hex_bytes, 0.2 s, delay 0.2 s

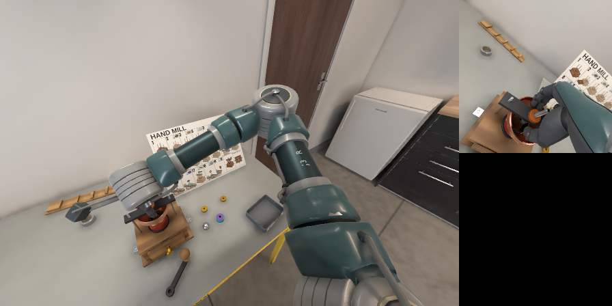R -242 415 270, 0 100 1, -55 -1 83, 38, tips 15 20 125, 24 73 126, 6 73 125, -10 40 66, -21 39 59. Base. Camera 587, 0 61 79, 100 0 0

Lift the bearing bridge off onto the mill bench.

800800800800800800D048008428008007C48008007D37FA800800800800800800800800800
